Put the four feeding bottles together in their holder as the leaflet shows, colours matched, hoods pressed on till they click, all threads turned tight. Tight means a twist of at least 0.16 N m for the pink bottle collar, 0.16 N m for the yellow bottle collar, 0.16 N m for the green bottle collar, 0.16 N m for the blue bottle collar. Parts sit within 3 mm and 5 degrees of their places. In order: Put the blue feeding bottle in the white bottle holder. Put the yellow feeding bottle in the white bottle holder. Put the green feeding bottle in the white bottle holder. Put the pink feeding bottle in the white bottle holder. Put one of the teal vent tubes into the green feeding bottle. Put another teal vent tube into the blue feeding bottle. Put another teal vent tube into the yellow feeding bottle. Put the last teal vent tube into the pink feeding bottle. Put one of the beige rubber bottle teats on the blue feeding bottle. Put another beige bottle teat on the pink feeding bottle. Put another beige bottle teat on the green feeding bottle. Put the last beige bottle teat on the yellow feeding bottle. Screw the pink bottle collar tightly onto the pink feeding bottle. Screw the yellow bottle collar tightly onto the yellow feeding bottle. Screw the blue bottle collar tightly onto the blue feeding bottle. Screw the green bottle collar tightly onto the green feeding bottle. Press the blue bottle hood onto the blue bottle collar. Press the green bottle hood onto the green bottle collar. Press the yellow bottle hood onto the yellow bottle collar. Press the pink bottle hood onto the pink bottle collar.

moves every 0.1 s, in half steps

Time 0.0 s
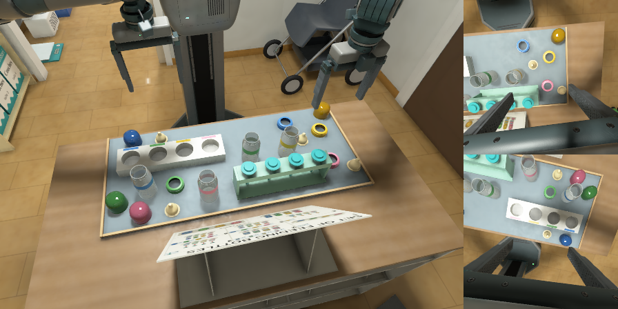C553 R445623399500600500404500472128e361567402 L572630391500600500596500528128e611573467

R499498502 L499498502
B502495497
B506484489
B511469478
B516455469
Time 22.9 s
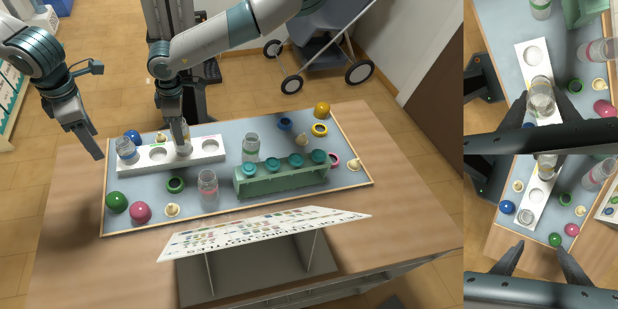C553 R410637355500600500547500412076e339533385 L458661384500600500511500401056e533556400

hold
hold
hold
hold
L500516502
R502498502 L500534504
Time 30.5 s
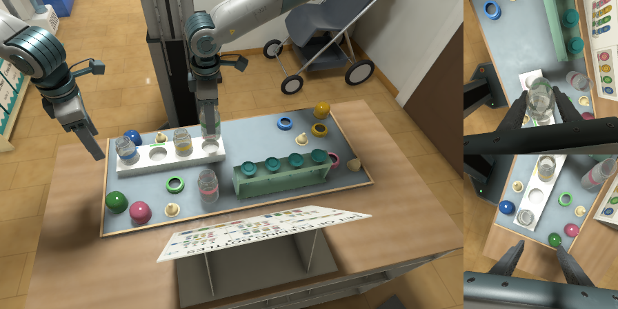C553 R411637355500600500547500412076e340533385 L479642381500600499510499401057e552541409

L341460497
L341478497500502500500
L345506498
L359536500e370538459
Re502506498 L391574499e393560471
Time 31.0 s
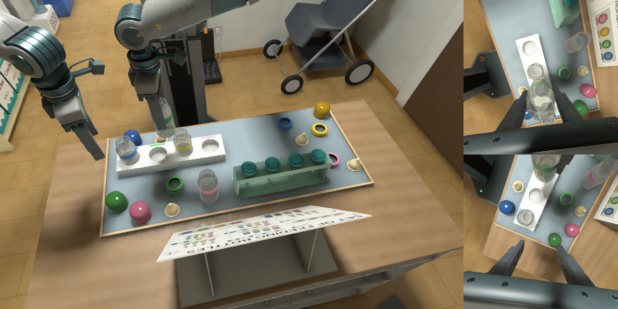C553 R410637355500600500547500412076e339533385 L446640380501600500509500400057e523543397

L428602500e423576485
Re504508498 L464610500e454582497
L490600501e474570499
L502566502498502502500e490548501
L504530500
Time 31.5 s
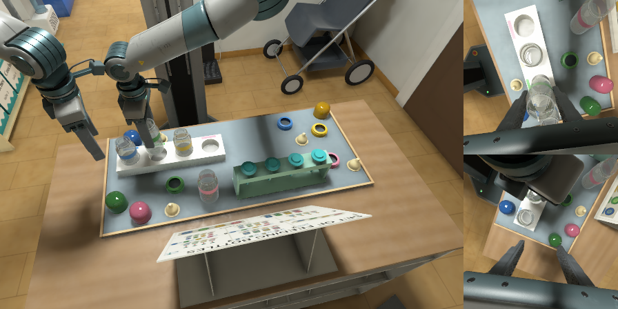C553 R411637355500600500547500412076e339534385 L436660380501600500509500400057e512557395

hold
hold
hold
hold
hold
R504498502 L506498503
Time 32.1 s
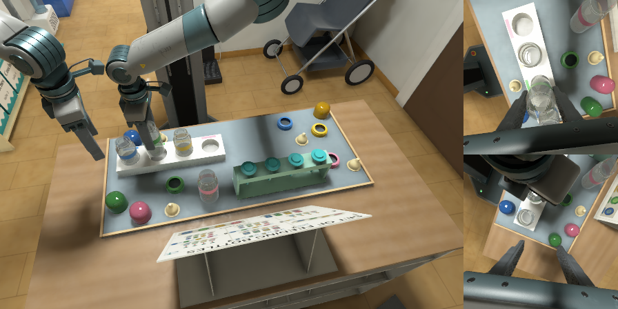C553 R410637355500600500547500412076e339534385 L436661379500600500508500400057e512557395

R506498503
L506498503
hold
hold
hold
L500516504
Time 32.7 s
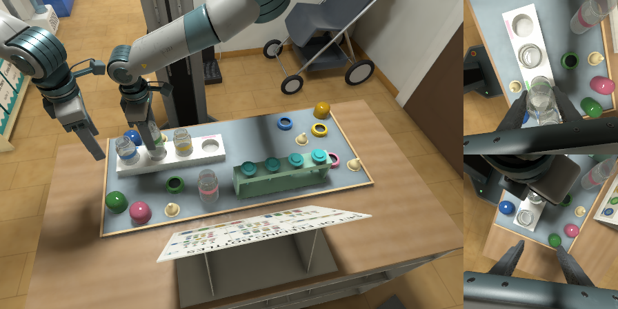C553 R411637355500600500547500412076e339534385 L437661379500600500508500400057e512557395

L500534504
L500546504
L502546502
L502546502
L502542504500500502515
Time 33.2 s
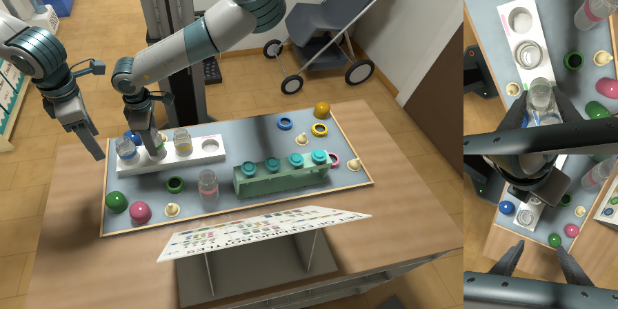C553 R411637355500600500547500412076e339534385 L437670380501600500508500400057e511564396

L502530502
hold
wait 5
L500498504
hold
hold
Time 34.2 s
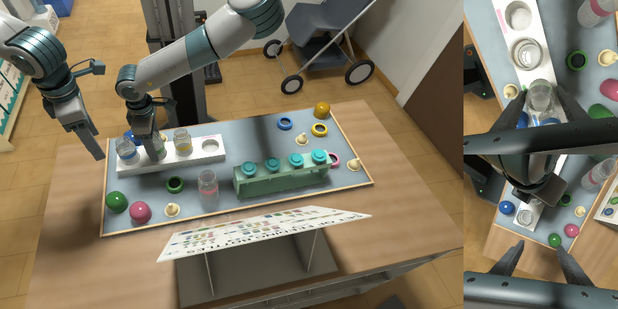C553 R411637355500600500547500412076e339534385 L437674380500600500508500400072e510567396

L500462502e500472496
L502426502
L502390500
R506498503 L512382501
R532502500 L541394497
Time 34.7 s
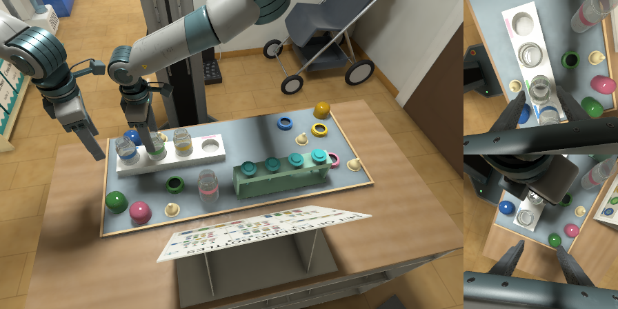C553 R411637355500600500547500412076e340534385 L437659380500600500508500400072e513556395

R565508496 L578416491e573436511
R606518490e600520468 L621444484
R634522488e629522465 L649462481
R650524488 L666476477
R654526488 L670488480500500500492
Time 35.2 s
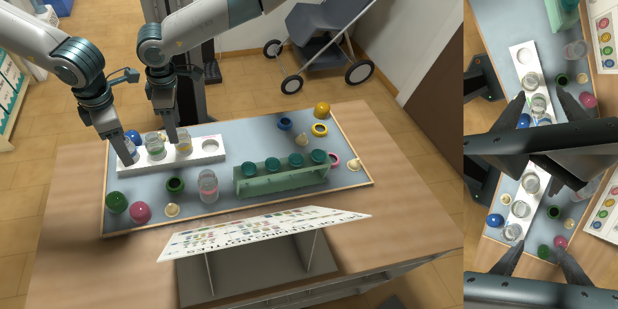C553 R432641352500600501547501412076e360537379 L461646376499600500508500400072e535545401

R652526488 L670494478
R651524486e650544495 L668496477500500498500
R650526488e655546504 L668500477
R649526487 L668504477
R638524488 L668506477e585502566
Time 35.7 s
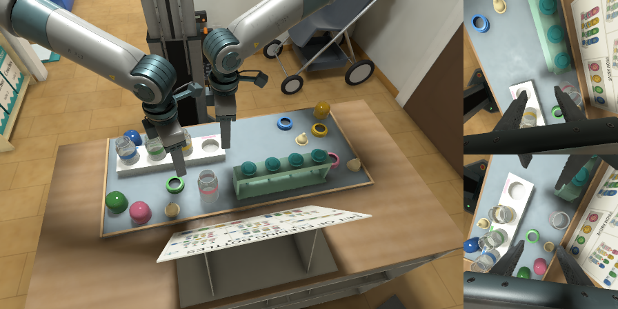C553 R464647349500600501547501412076e391547378 L497646371499600500508500400064e561544415

R620522488 L668508477e577506565
R580526491 L666508477e567506562
R541530497 L664510477e558514557
R510526499 L654512478e547514550
R500512500 L635512480e534516538
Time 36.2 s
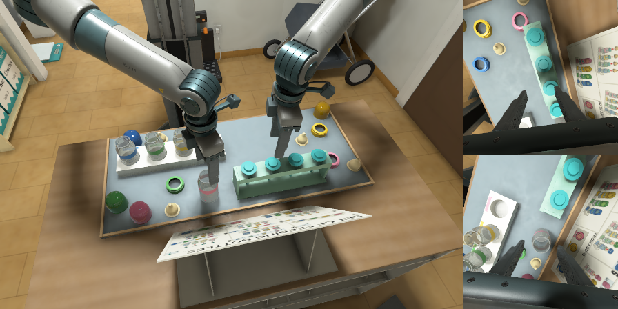C553 R482653347500600501547501412076e410555383 L533649365499600500508500400064e576545430

L596520487
L557528493
L522524499
hold
hold
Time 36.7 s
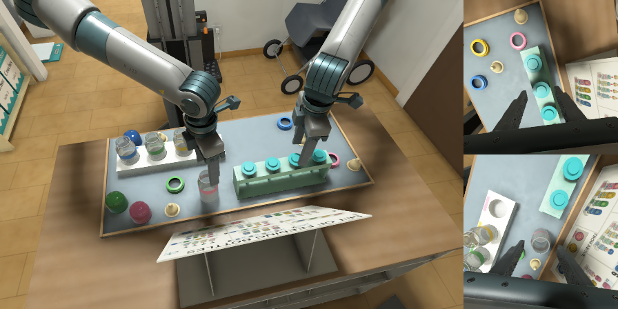C553 R482654347500600500547500412076e410556383 L546654363500600500508500400064e579549433

hold
hold
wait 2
R496498502 L496496502
R492498503 L494496501
hold
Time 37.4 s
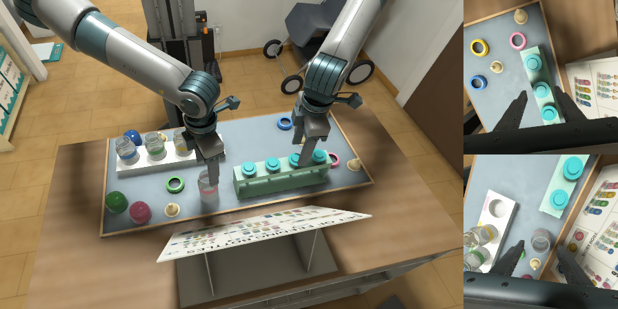C553 R482654347500600500547500412076e409556383 L546654363500600500508500400064e579548433

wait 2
R498496502
hold
R498508502
R498534500
R498566498
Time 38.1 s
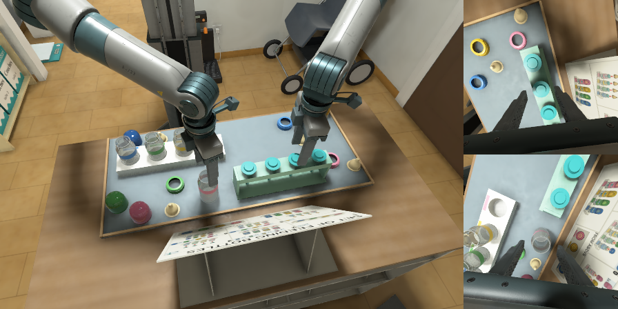C553 R481655347500600500547500412076e409557383 L546653363500600500508500400064e579548433

R498588500
R498592500
R498580502e531562524
R498560502
R496532502
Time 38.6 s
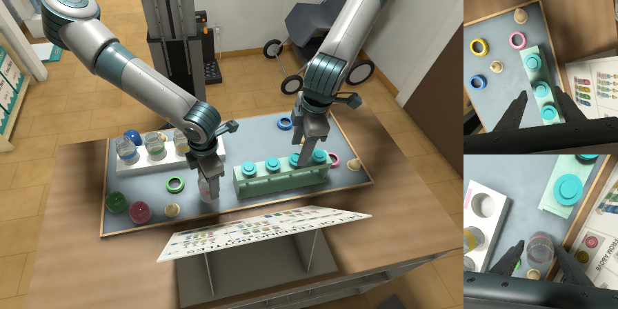C553 R481673346500600501547501412076e414570387 L546654363500600500508500400064e579548433

hold
hold
R498496504498500500460
R498496504498500500460
R498496504500500500460
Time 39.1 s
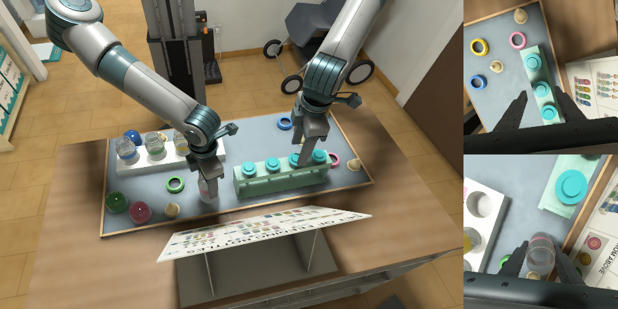C553 R481675346500600500547500412056e415571387 L546653363500600500508500400064e579548433

R498498502500500500490
R498498502500500500490
R498498502500500500490
hold
hold
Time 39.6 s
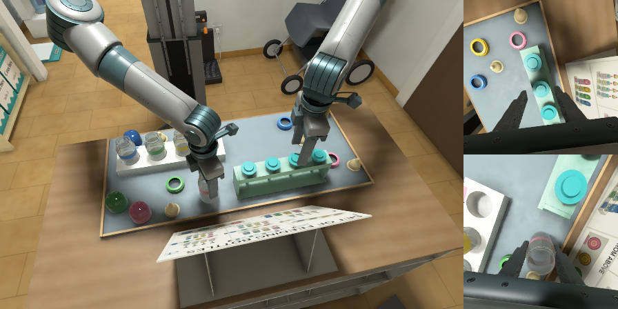C553 R481675346500600500547500412056e415571387 L546653363500600500508500400064e579548433

hold
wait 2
R496472514
R496448530
R494430566
R492432604e457424475
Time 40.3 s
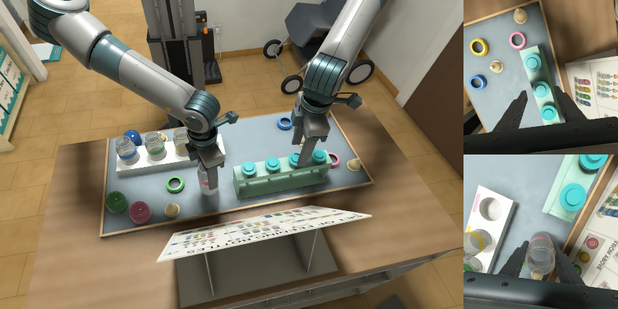C553 R481667352500600499547499412056e411565384 L546654363500600500508500400064e579548433

R492440638
R492448656
R491462660e491452493
R492470650e500462498 Le495506493
R493492614502498500500e508484501
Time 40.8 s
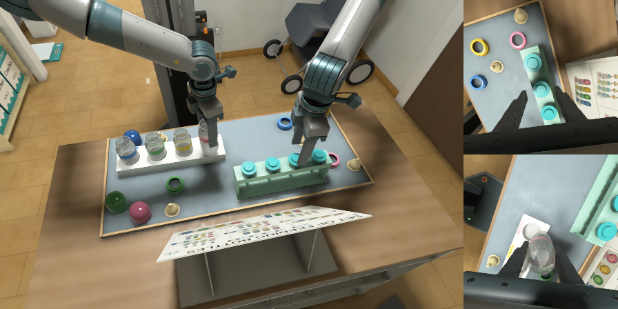C553 R480658383500600499547499412056e405551381 L546654363500600500508500400064e579549433

R496510572e510506503
R496520534e510516503
R497512512502500500500
R498504504
R498500504
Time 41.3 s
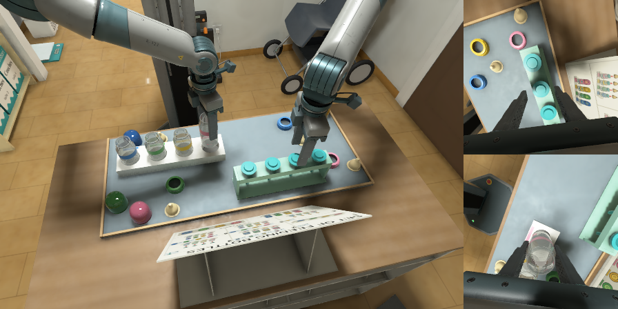C553 R480661389500600500548500412056e406551381 L546654363500600500508500400064e579549433

hold
hold
hold
R498516500
R500534498 L498500502
R500548498 L498516500
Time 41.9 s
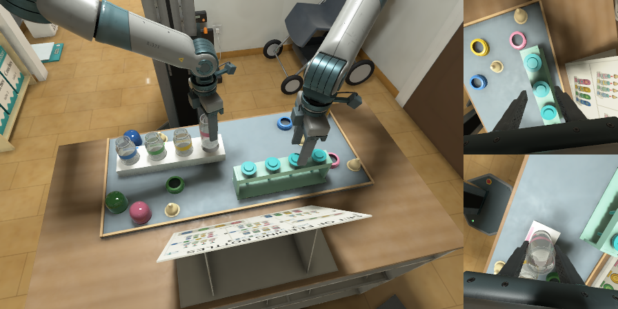C553 R480663389500600500548500412056e406553381 L546653363500600500508500400064e579549433

R500548500 L498534500
R498546502 L498542500
R496542502 L498538502
R496530502 L498522502
hold
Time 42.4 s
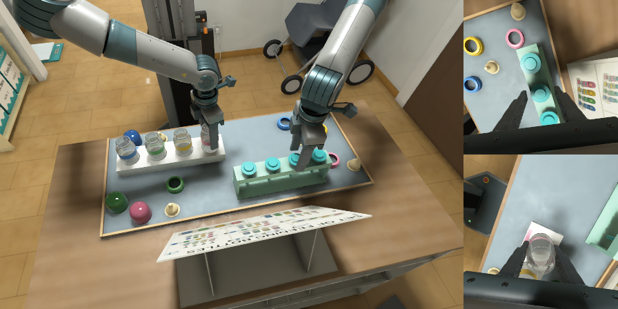C553 R480673389500600500548500412056e408561383 L546661363500600500508500400064e578553431

hold
R498500502500500500516 L498496502500500500478
L498498502
hold
hold
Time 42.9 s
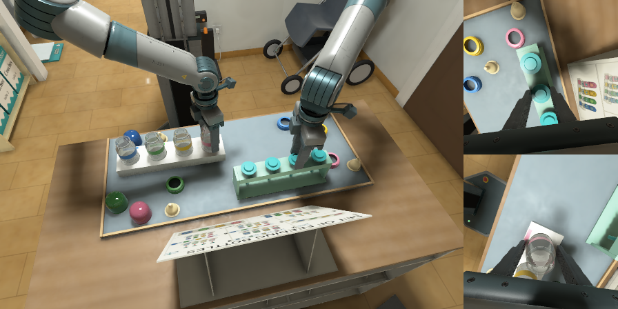C553 R480674389500600500548500412072e408561383 L546661363500600500508500400043e578553431

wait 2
R498464502e500472498 L498466502e502480498
R498430502e495446493 L498430502e507462505
R494386499e483418488 L498384502e514440514
R482368496e471408489 L498360504e514434518
R456364479 L491352505e510432515
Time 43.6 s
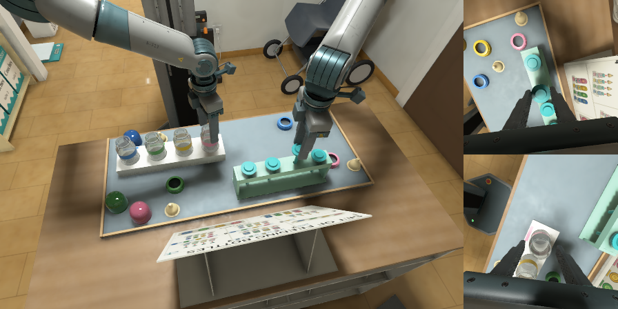C553 R479659388500600500548500412072e405549381 L546646363500600500508500400043e580544434

R426378461 L481362506e506438515
R396404443 L448386510e492446497
R377426431 L414408514e480456482
R366446424 L377432520e464460464
R360462423500500500504 L356452523e452468450
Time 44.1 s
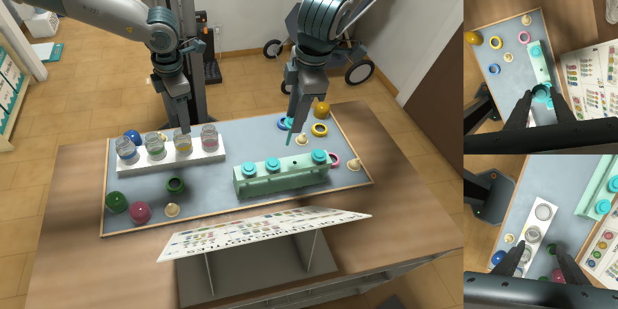C553 R459638377500600500548500412072e382533378 L534623365500600500508500400043e579532434

R358474423 L344468526500502500500e443476441
R358482423 L340478527e433482434
R358488421 L340488527e424486429
R358494421 L340494527502502500500e414490425
R358498421 L340498527e404492424
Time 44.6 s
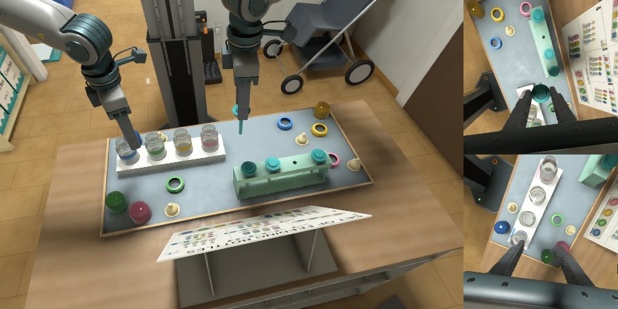C553 R429635359501600500548500412076e354531381 L501618370501600500507500400043e565527421

R356502421 L338500527500502502500e396496425
R358506421 L337504529500502502500e392500429
R362508423 L339508529e385502432
R381510436 L342510528500502502500
R405508449 L342510528500502502500
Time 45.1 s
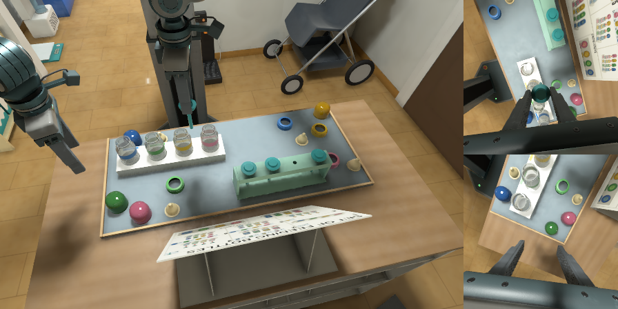C553 R400636342501600500548500412076e335534387 L466619375501600500506500400043e541526406

R445506469 L346512526
R475500487 L356514525500502500500e372514457
L389518521e397514470
L425526517500502502500
L463544510
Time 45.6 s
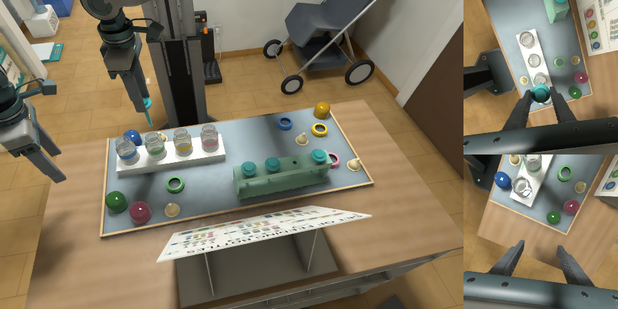C553 R392637338501600500548500412076e331535388 L438623379501600500505500400043e517529397

R506496503500500502500 L487556505
L500546502
L502524502
R500498502
hold
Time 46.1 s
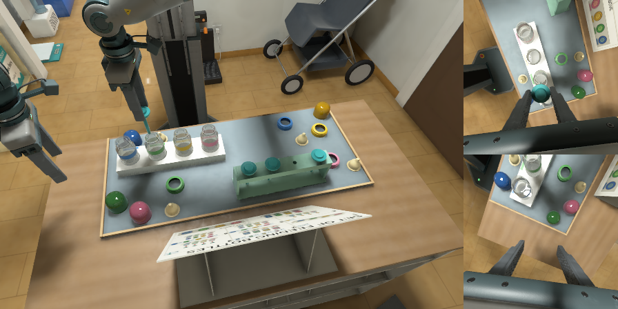C553 R393637338500600500548500412076e332535388 L436631380500600500504500400043e514534396

hold
hold
hold
R506498503 L506498503
R508498503 L508500503
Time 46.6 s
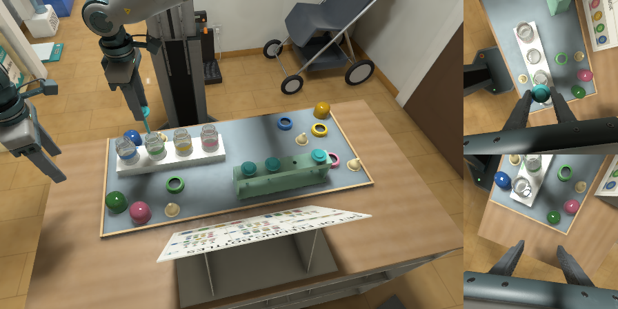C553 R392637338500600500548500412076e332535388 L436631380500600500504500400043e515534396

hold
hold
L504498502
hold
hold
L502526502
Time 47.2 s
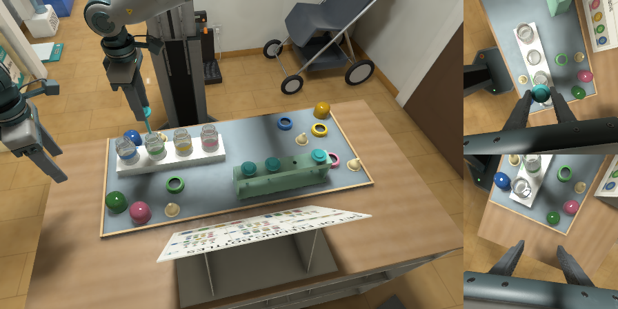C553 R393637338500600500548500412076e332535388 L437631380500600500504500400043e515534396

L500556502
L500584502e481558492
L500594500e485558494
L502590502
L502582504
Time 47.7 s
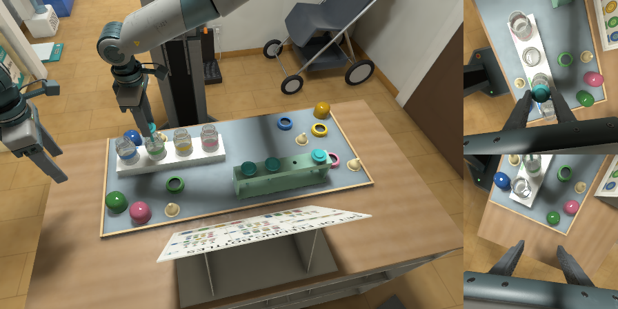C553 R393637338500600500548500412076e332536388 L437649380500600501504501400043e513544395

L502560502
L502544502498500500517
L502524502
hold
hold
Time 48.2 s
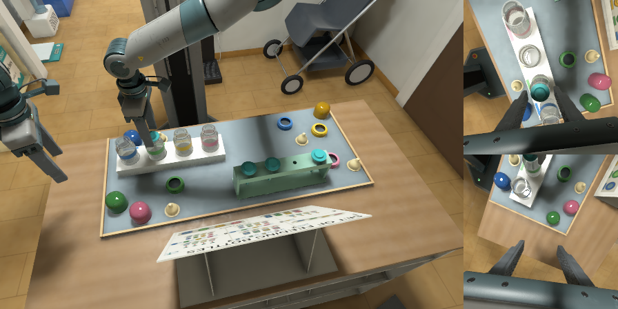C553 R393637338500600500548500412076e332536388 L436657380500600500504500400060e511551394

hold
hold
L508474501
L518452498
L550438486
L585442476e575460515
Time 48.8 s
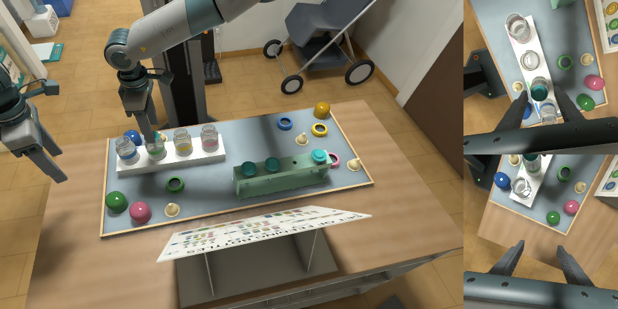C553 R393637338500600500548500412076e332536388 L441650378500600499504499400060e515547395

L621456462e600466526
L640472456e613476533
L650490453e610494537
L653496452502500500503e604496540
L653502450
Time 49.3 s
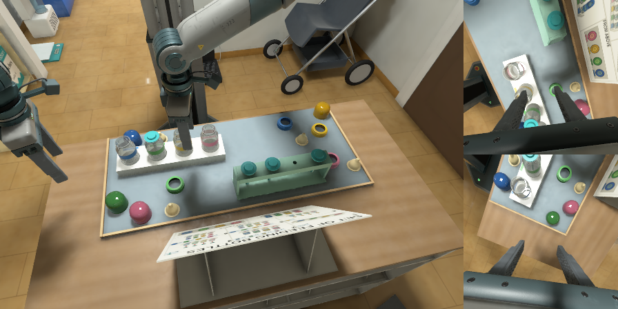C553 R393637338500600500548500412076e332535388 L471645368500600500504500400063e538541402

L653510452
L653512451
L652514453e573516543
L642516456e556516535
L623518462e545518529
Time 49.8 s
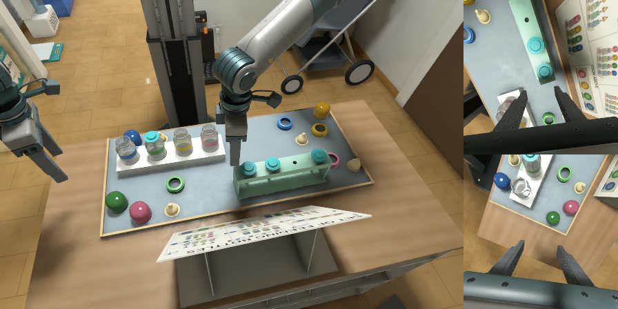C553 R393637338500600500548500412076e332535388 L502649357499600501504501400063e556544412

L586526474e524522515
L546530485
L517524496
hold
hold
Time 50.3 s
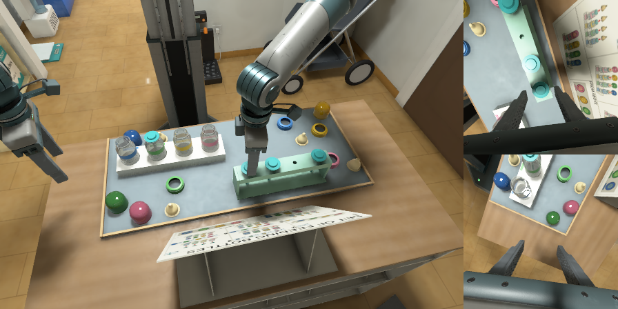C553 R393637338500600500548500412076e332535388 L511653354500600501504501400063e559547414

L500498502
hold
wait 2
R498498502 L498498504
L496498504
hold
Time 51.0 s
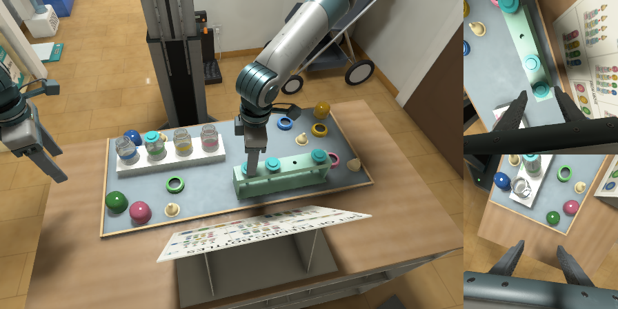C553 R393637338500600500548500412076e332535388 L511653355500600500504500400063e559547414

hold
hold
hold
L500518502
L500536502
L500544502
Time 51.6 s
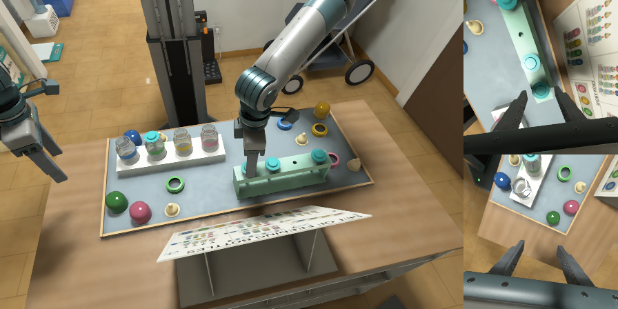C553 R393637338500600500548500412076e332535388 L510657354500600500504500400063e558549413

L502538500
L502522502
hold
hold
L500498504498500500478
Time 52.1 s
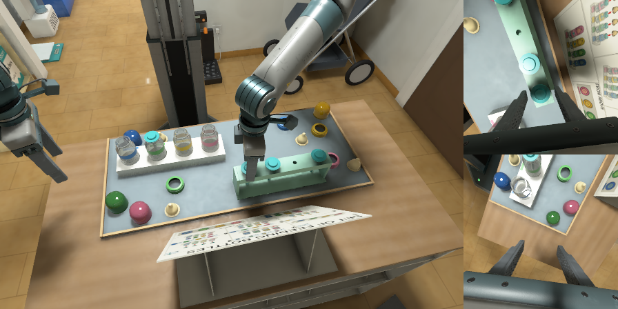C553 R393637338500600500548500412076e332535388 L511661354500600500504500400063e558553413

hold
hold
hold
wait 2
L500466502
L500430502e504460500
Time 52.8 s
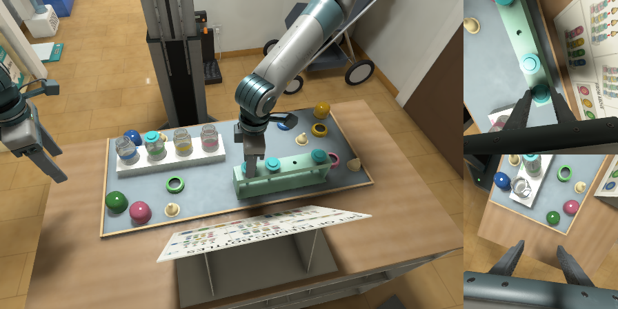C553 R393637338500600500548500412076e332535388 L511659355500600500504500400043e558552413

L500384500e511432507
L500358502e513418512
L494352503
L481360508
L450382514
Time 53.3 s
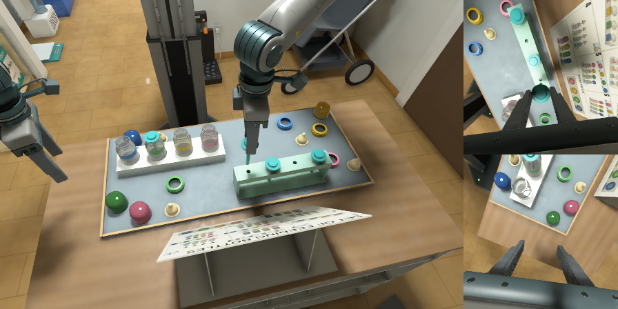C553 R393637338500600500548500412076e332536388 L509631355500600499504499400043e562536417

L413404520e460446479
L378430530e436454462
L357450534502498500500e419464452
L345468536e409476449
L341480538e396484445
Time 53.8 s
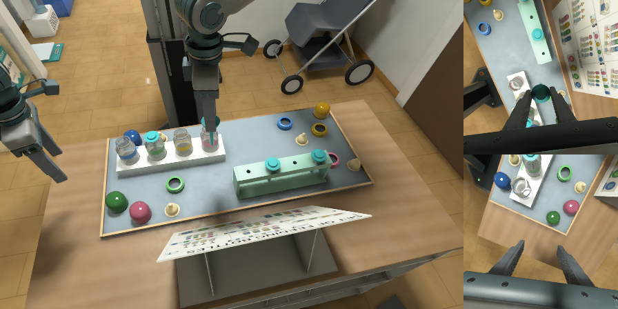C553 R393637338500600500548500412076e332535388 L482618360500600500505500400043e550526410

L341488538
L341494538500498500500
L342500538e379502453
L342504538e372508457
L342508538e369508464
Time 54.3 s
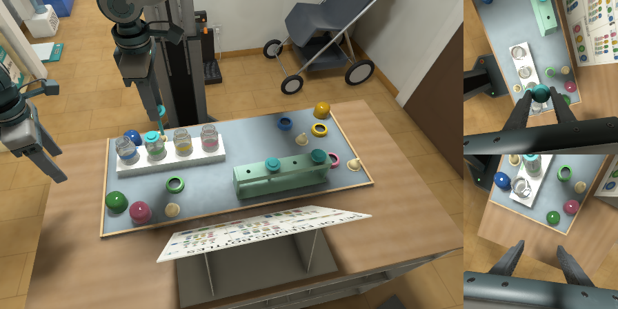C553 R393637338500600500548500412076e332535388 L448618368501600500506500400043e525524400

L342512538e365514470
L347516536500498502500e366522476
L359520534e373526483
L392526528
L429532518
